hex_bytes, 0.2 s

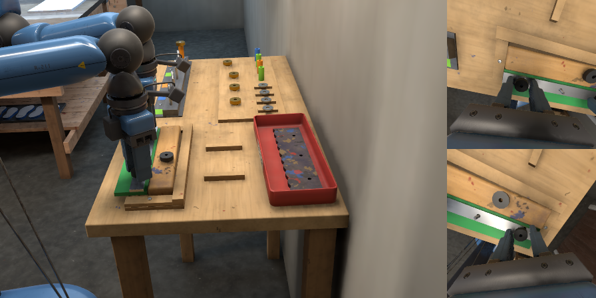R -178 441 738, 0 100 0, 57 0 -82, 35. L -185 442 919, 0 100 0, 7 0 -100, 35. Base. Camera 492, -2 48 88, 100 4 0

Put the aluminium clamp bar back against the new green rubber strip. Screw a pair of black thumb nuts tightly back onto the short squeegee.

8038037F78027FF3E6A0F8027FF7F87FD7FF401A1F800800800
